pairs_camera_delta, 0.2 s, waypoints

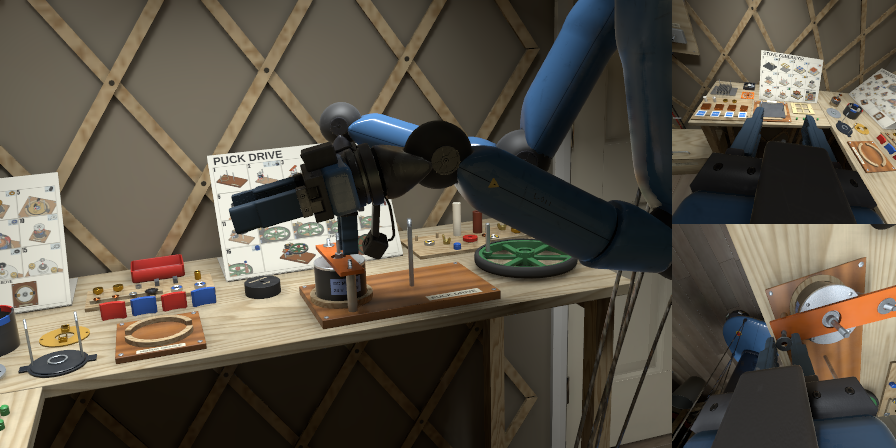R 23 39 1324, 7 96 26, -16 -24 96, 23. L -101 -14 795, -96 28 -2, -10 -25 96, 56. Base. Camera 531, -7 -96 -26

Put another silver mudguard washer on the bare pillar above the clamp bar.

R: position x=+0 y=+6 z=+2 grip=-22 | L: position x=+0 y=-1 z=+0 rotation rx=-0.2 ry=+0.3 rz=-0.3 | base forward=+0 left=+0 turn_left=+0.0
